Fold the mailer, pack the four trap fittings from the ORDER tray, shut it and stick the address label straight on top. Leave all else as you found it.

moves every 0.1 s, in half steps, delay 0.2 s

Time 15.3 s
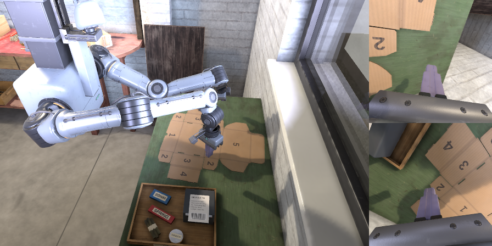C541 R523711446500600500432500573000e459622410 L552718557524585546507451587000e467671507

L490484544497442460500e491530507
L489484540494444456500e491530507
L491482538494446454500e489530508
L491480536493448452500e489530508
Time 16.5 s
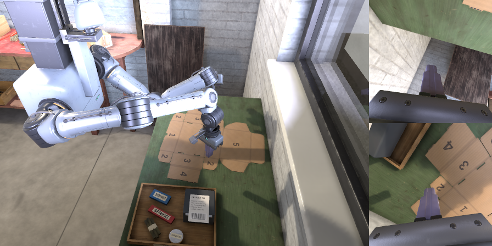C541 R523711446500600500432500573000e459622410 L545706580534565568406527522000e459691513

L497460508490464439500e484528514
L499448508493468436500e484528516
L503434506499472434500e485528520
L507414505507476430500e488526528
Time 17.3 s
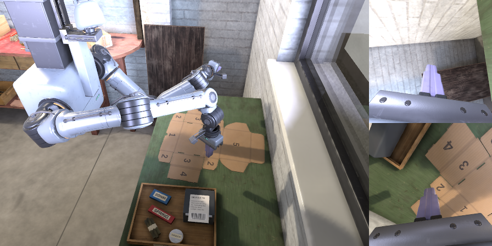C541 R523711446500600500432500573000e459622410 L545679583549526583473595486000e453703521

L519292403589522427500e507506582
L510328394595522444500e505500578
L501366405594512461500e504496570
L493400432587496470500e502494558
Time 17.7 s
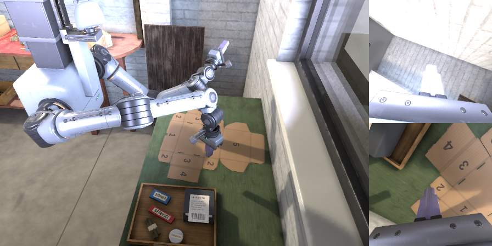C541 R523711446500600500432500573000e459622410 L550635569550452572534587535000e454705536

L485428462577484475500e503494548
L475448483567476475500e500494544
L464462501559470472500e501492540
L454474514548468469500e501492536
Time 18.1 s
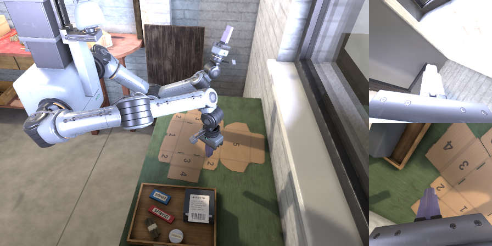C541 R523711446500600500432500573000e459622410 L549611553533409525550539577000e455704549

L445484524541470464500e501490536
L437492527535474463500e501490536
L435496525531478463500e499488538
L437498515530484466500e500484542
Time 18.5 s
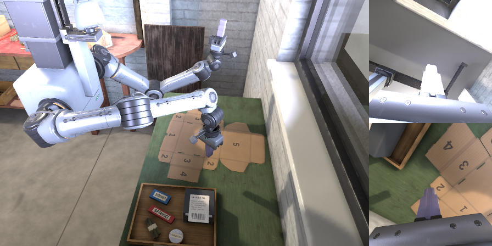C541 R523711446500600500432500573000e459622410 L539605555508401493535496594000e455702556

L449496493533490473500e501478550
L475494449545496490500e501468563
L511506389564500513500e498456577
L544542349579496533500e495448581
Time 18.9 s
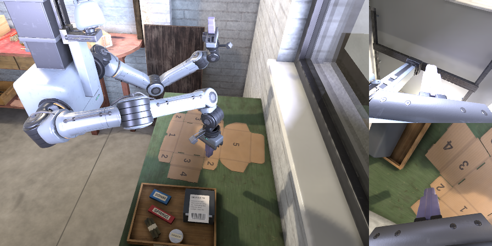C541 R523711446500600500432500573000e459622410 L526605557486406469519467593000e455699566

L559590344587490543500e490448576
L561632369587484545500e488448572
L558664405585480543500
L549680443580480541500
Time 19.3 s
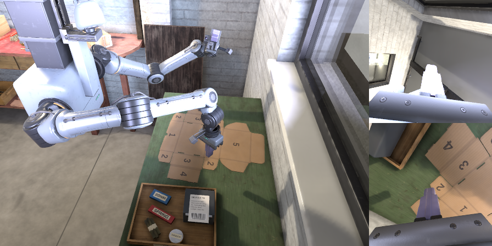C541 R523711446500600500432500573000e459622410 L532614528503435424528428563000e454689582

L541676476572480539500
L539658503563480536500e497448535
L539628519551482535500e503446524
L538600525537482535500e512450513
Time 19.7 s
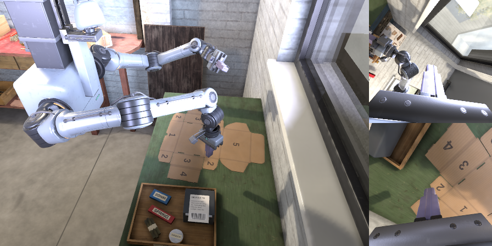C541 R523711446500600500432500573000e459622410 L543651514527493404547414520000e451679594

L535578519527484535500e518456500
L529560508520486532500e523460491
L524554495517490532500e528460482
L512552482513494533500e529462478
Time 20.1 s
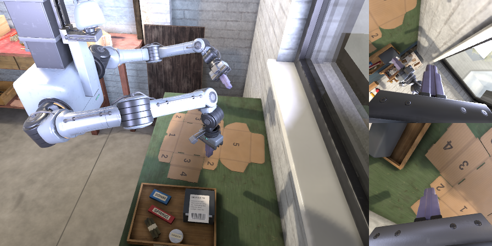C541 R523711446500600500432500573000e459622410 L551674519536529411567426502000e453668597

L501554476513496533500e527466476
L492558473515496532500e527472474
L484560472517498532500e524470472
L478562475518500530500e524474470
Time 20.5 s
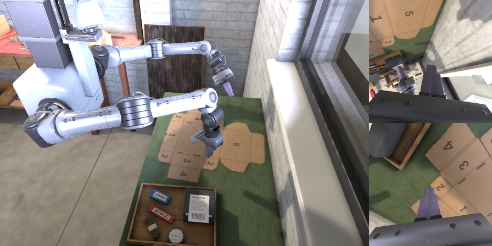C541 R523711446500600500432500573000e459621410 L554687516531547417583445499000e459660592

L477558481520498528500e524474472
L476556487520498528500e524472470
L477552495520496526500e521474473
L480548503521494523500e519476473
